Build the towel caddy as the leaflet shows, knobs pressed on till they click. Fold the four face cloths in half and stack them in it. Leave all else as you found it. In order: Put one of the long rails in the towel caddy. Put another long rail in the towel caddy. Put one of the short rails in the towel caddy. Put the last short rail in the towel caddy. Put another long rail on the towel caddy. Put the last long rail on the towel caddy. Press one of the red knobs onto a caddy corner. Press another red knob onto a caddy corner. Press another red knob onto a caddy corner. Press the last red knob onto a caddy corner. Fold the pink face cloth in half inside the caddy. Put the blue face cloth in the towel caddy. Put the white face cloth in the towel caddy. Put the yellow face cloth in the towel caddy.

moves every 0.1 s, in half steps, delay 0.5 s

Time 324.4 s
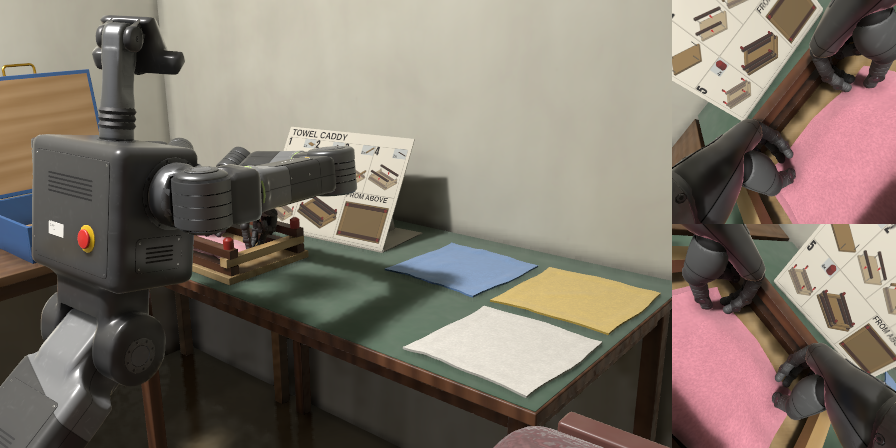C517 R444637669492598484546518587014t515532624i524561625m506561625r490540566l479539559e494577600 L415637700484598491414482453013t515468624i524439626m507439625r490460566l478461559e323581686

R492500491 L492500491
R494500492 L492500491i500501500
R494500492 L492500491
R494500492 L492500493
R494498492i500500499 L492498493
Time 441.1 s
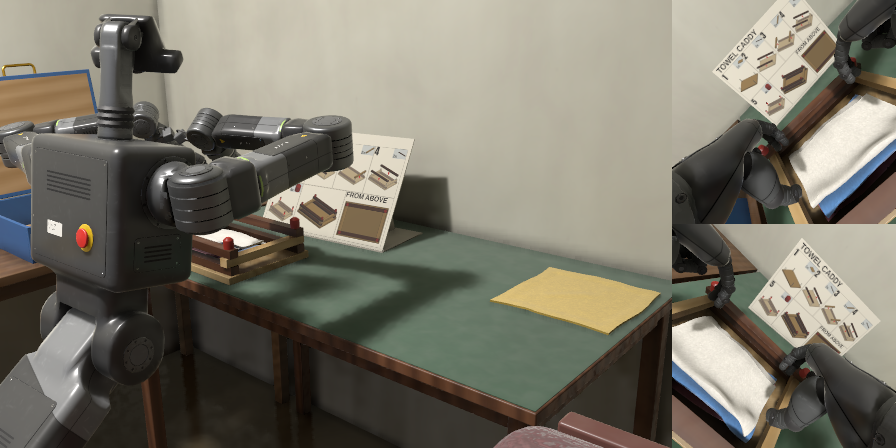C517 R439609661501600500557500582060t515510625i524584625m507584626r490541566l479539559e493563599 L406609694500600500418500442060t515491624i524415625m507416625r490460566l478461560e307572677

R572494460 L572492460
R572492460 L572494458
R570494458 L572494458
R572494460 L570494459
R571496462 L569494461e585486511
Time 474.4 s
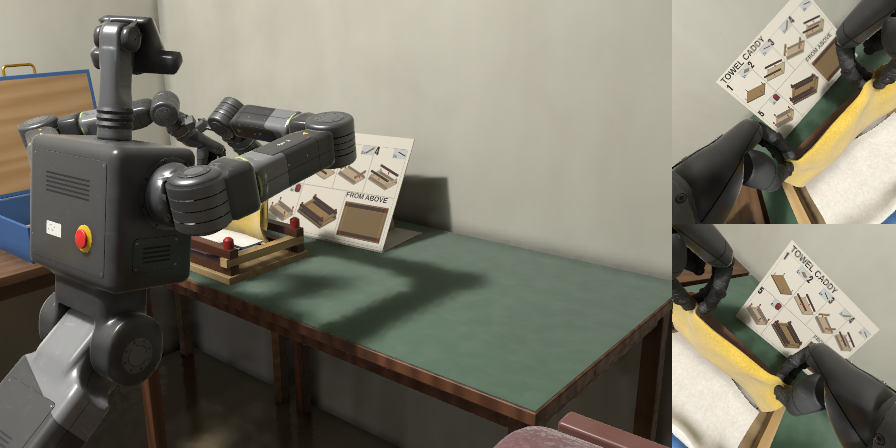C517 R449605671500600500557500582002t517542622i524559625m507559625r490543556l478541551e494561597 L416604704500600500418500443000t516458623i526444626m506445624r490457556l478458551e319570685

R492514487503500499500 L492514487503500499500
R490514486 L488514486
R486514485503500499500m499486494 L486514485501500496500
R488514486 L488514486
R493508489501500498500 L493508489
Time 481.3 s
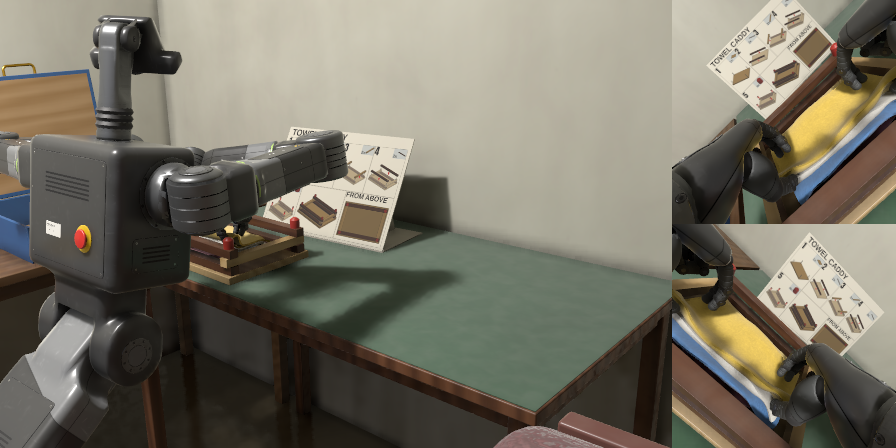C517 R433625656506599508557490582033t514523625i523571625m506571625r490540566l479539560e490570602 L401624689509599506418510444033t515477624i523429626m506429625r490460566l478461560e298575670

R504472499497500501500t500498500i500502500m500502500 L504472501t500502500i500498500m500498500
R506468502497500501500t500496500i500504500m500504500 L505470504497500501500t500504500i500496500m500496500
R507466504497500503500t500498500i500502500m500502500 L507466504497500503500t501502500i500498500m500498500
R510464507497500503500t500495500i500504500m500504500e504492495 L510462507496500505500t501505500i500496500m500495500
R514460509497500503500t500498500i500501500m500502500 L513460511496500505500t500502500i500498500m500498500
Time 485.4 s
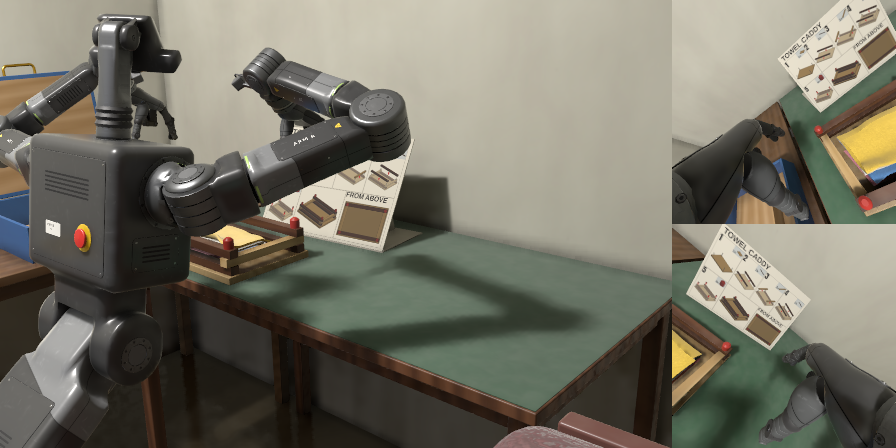C517 R478577628500600500566500575096t515488623i524602626m507606625r490540566l479539560e515548553 L380577712501600500433500425096t515512623i524394624m506394625r490460566l478461560e300569672

hold
hold
hold
hold
hold
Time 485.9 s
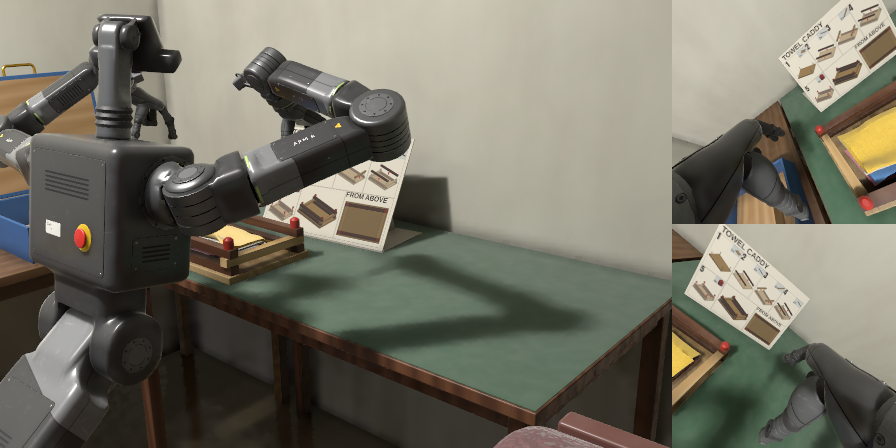C517 R479576628500600500566500575096t515488623i524602626m507606625r490540566l479539560e515548553 L380576712500600500434500425096t515512623i524394624m506394625r490460566l478461560e300569672

hold
hold
hold
hold
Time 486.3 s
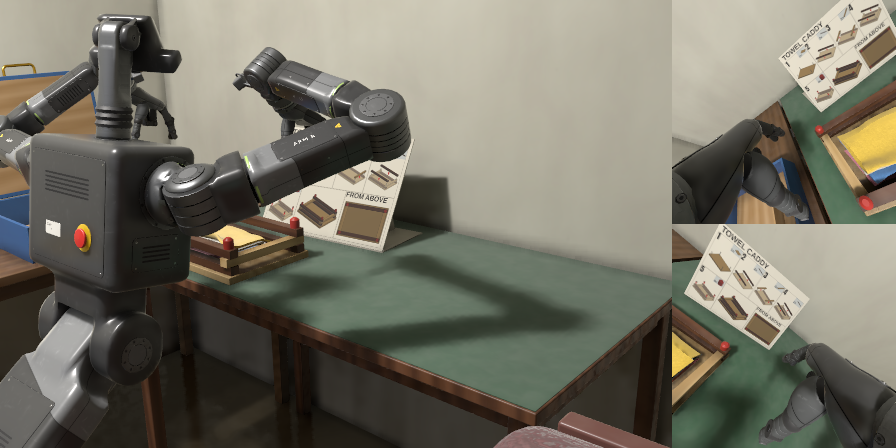C517 R479577628500600500566500575096t515488623i524602626m507606625r490540566l479539560e515548553 L380576712500600500434500425096t515512623i524394624m506394625r490460566l478461560e300569672

hold
hold
hold
hold
hold
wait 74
done
